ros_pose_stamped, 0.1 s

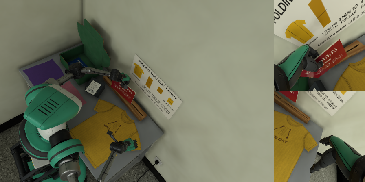R 423 -301 164, 0 0 -100, 100 8 0, 96, tips 15 -12 123, 21 106 124, 4 106 125, -13 107 122, -28 104 102. L 613 80 238, 0 0 -100, -98 -18 0, 0, tips 16 -39 124, 20 -55 125, 4 -54 125, -12 -53 121, -27 -52 109. Base. Camera 14 -598 1534, 42 38 -82, 84 -51 19
right_pose: {position: {x: 0.4233, y: -0.3014, z: 0.1639}, orientation: {x: -0.677, y: -0.736, z: 0.000, w: 0.000}}
right_gripper: {position: 0.0960}
right_thumb: {thumb_x: 0.0150, thumb_y: -0.0120, thumb_z: 0.1231}
right_index: {index_x: 0.0211, index_y: 0.1057, index_z: 0.1242}
right_middle: {middle_x: 0.0040, middle_y: 0.1063, middle_z: 0.1253}
right_ring: {ring_x: -0.0125, ring_y: 0.1067, ring_z: 0.1216}
right_little: {little_x: -0.0281, little_y: 0.1044, little_z: 0.1022}
left_pose: {position: {x: 0.6128, y: 0.0803, z: 0.2378}, orientation: {x: -0.767, y: 0.642, z: -0.001, w: 0.002}}
left_gripper: {position: 0.0005}
left_thumb: {thumb_x: 0.0156, thumb_y: -0.0393, thumb_z: 0.1238}
left_index: {index_x: 0.0198, index_y: -0.0554, index_z: 0.1254}
left_middle: {middle_x: 0.0035, middle_y: -0.0541, middle_z: 0.1247}
left_ring: {ring_x: -0.0125, ring_y: -0.0529, ring_z: 0.1209}
left_little: {little_x: -0.0274, little_y: -0.0517, little_z: 0.1087}
base: {forward: 0.0000, left: 0.0000, turn_left: 0.000}

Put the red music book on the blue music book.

right_pose: {position: {x: 0.4233, y: -0.3013, z: 0.1641}, orientation: {x: -0.677, y: -0.736, z: 0.000, w: 0.000}}
right_thumb: {thumb_x: 0.0149, thumb_y: -0.0120, thumb_z: 0.1231}
left_pose: {position: {x: 0.5924, y: 0.1254, z: 0.2457}, orientation: {x: -0.767, y: 0.642, z: 0.007, w: -0.007}}
left_gripper: {position: 0.0000}
left_thumb: {thumb_x: 0.0172, thumb_y: -0.0590, thumb_z: 0.1154}
left_index: {index_x: 0.0197, index_y: -0.0431, index_z: 0.1204}
left_middle: {middle_x: 0.0040, middle_y: -0.0494, middle_z: 0.1225}
left_ring: {ring_x: -0.0123, ring_y: -0.0518, ring_z: 0.1204}
left_little: {little_x: -0.0278, little_y: -0.0519, little_z: 0.1092}
base: {forward: 0.0001, left: 0.0000, turn_left: 0.000}
